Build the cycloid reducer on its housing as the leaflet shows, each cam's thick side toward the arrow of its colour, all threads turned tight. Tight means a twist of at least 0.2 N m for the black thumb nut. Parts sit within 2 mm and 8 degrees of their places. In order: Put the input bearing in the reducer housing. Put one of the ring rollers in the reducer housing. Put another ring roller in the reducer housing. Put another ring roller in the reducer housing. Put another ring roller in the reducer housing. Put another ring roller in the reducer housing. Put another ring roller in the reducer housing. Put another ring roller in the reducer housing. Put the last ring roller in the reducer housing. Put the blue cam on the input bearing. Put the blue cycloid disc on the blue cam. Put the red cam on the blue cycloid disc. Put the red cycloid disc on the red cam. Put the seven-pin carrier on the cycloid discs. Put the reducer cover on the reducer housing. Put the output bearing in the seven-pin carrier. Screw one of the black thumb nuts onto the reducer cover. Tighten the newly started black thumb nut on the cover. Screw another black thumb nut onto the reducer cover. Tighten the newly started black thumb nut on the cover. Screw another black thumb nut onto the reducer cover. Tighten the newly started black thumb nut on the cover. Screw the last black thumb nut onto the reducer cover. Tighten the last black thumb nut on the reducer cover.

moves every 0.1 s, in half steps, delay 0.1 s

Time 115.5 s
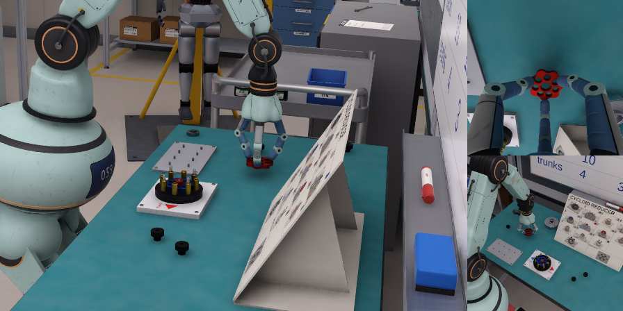C520 R520648666500600500581500441045t500471646i527515646m472516646e471517672

R408456408500476500500
R406458408499474502500
R404460407499474502500
R407466409499474502500
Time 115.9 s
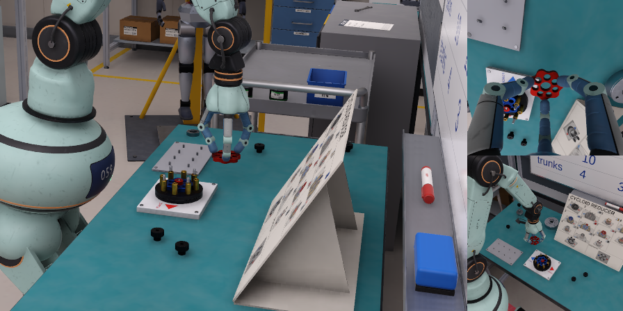C520 R500639646501600501590500457045t500471646i527515646m472516646e454507666

R411472411497472501500
R427488428496472502500
R444504445498474503500
R465518465499480502500
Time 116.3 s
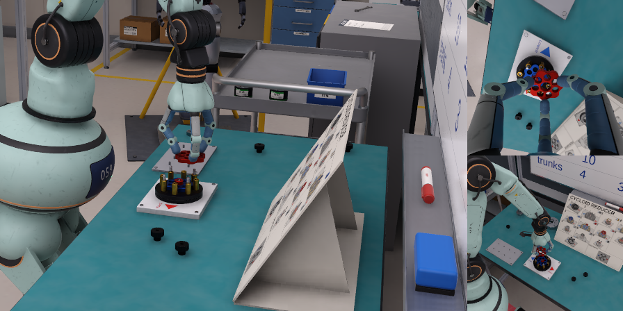C520 R481635628501600501598499478045t500471646i527515646m472515646e443503663

R484526481499488502500
R495518492
hold
hold
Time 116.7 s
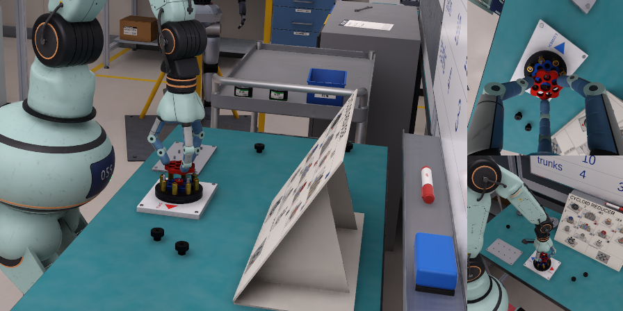C520 R479638626500600501599500484045t500471646i527515646m472515646e445504660

hold
hold
R499502502500498500500
hold
R497504501500498500500
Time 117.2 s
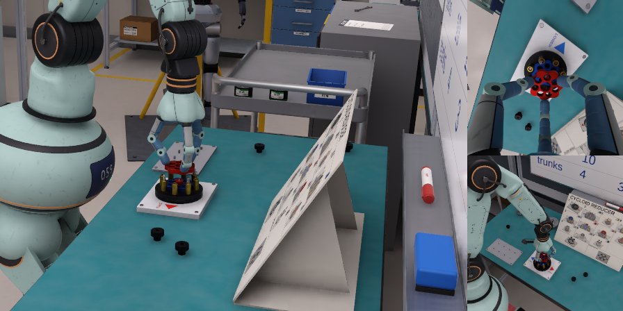C520 R479638626500600500599500484045t500471646i527515646m472515646e445504660

R497504501
R499504502500498500500
R500506500
R500510500
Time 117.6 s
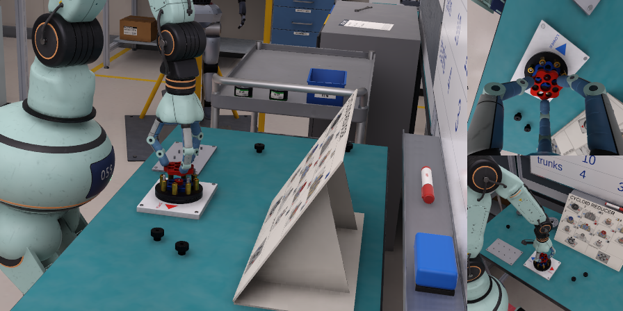C520 R478639626500600500599500486045t500471646i527515646m472515646e445504660

R500510500
R500510500
R500510500
R500510500
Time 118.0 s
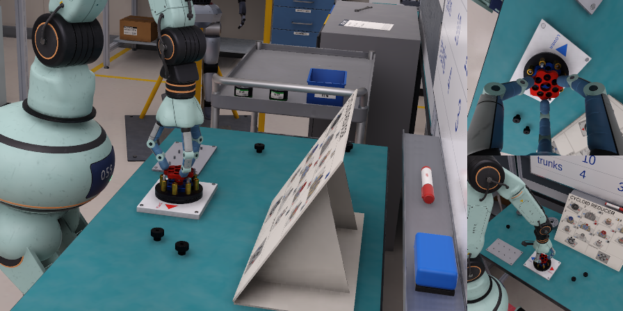C520 R478642626500600500599500486045t500471646i527515646m472515646e447505658

R500508500
R500508500
R500510500
R500508500t500509497i487493495m514492495
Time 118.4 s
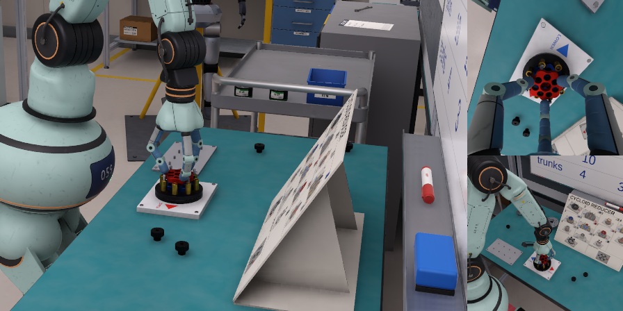C520 R478643626500600500599500486045t500471646i527515646m472515646e448506657

Rt500503499i493497498m508496498
Rt500496500i501501500m500501500
Rt500493501i504503501m497502501
Rt500493501i505504501m497503501
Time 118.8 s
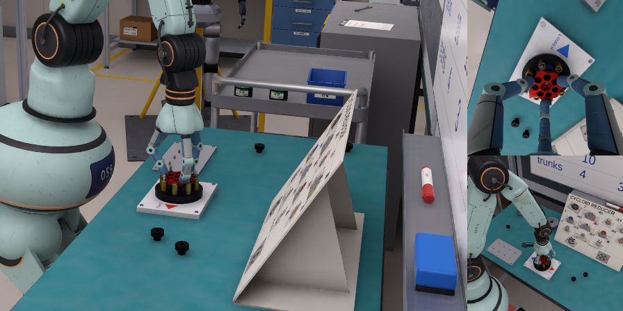C520 R478645626500600500599500486045t500470646i527515646m472515646e449506657

Ri503503500
Rt500499500i501501500m499501500
hold
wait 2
R502482501
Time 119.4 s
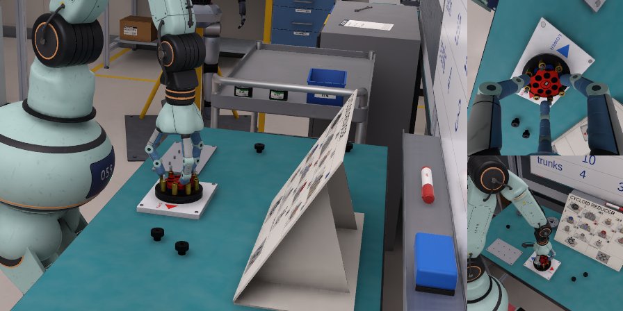C520 R478644626500600500599500486055t500464647i531518647m469517647e449506657

R504466505t500506500i495497500m506497500
R520466521t500512500i490494500m511494500
R544474540500502500500t500512500i490494500m511494500
R568484562t500502499i496498499m504498499
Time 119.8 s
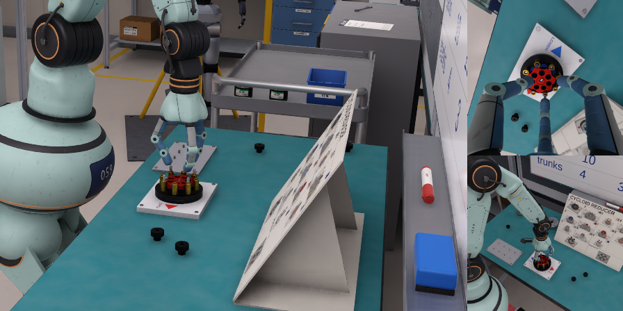C520 R481638629500600500599500485039t500473647i525514647m476514647e446504661

R584494578500502500500t500507498i491495497m509495496
R593500586t500503500i497498499m504498499
R595504587503502499500t500507498i492495497m508495497
R595504590503504499500t500510497i489493495m512493495
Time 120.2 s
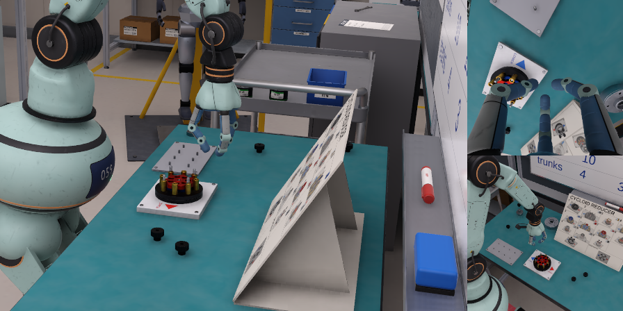C520 R500637646499600499599500484024t500479646i518510645m484509645e450505666

R594504589t500500501i500500501m500500501
R595504590501502498500t500495503i506504504m493504504
R594504589
R595504587504502498500t500497501
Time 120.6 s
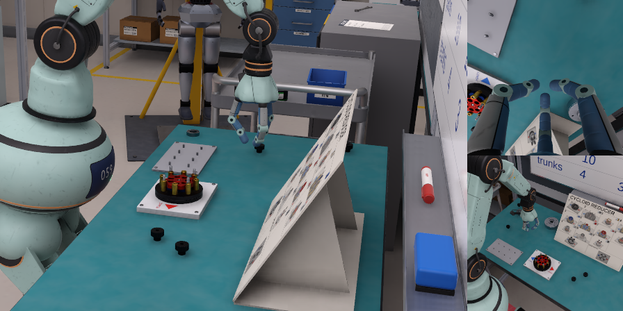C520 R520638665499600499598501482022t500480646i516510646m485509646e461510671

R595504587504504498500
R595504587
R594504589501502498500
R593506586501502498500
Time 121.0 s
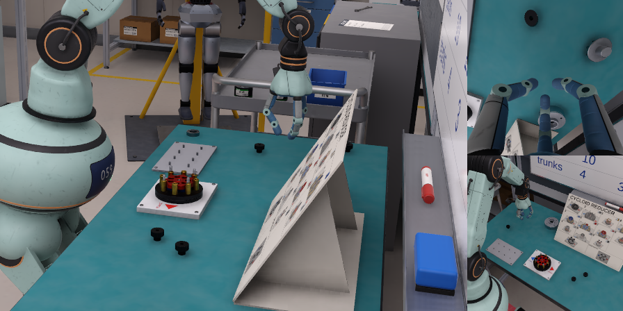C520 R541638684499600500598500480027t500478647i519511647m482510647e473518678

R587508580501502498500
R574512568501504498500
R555518552
R534522532
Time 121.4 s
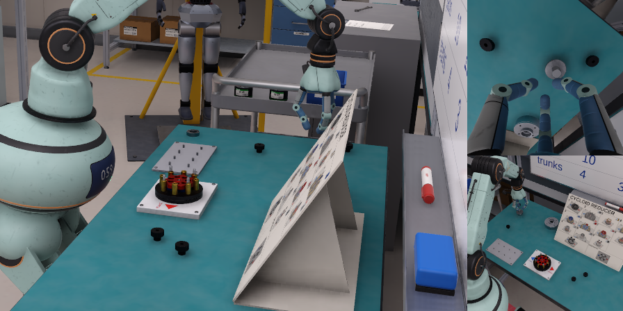C520 R560641702499600500597500477027t500478647i519511647m482510647e487533688

R517524515
hold
R502504501
R500500500
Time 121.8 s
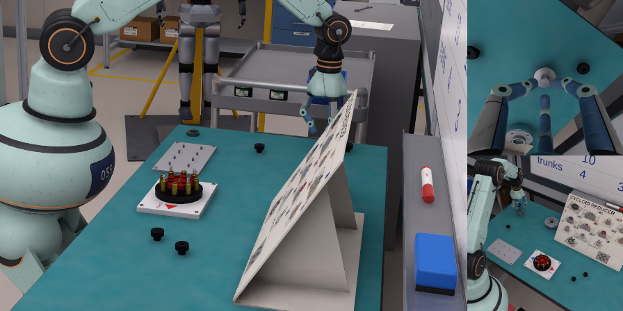C520 R562644704500600500597500477027t500478647i519511647m482510647e489536689

hold
hold
R500510500
R500520500
R502526501
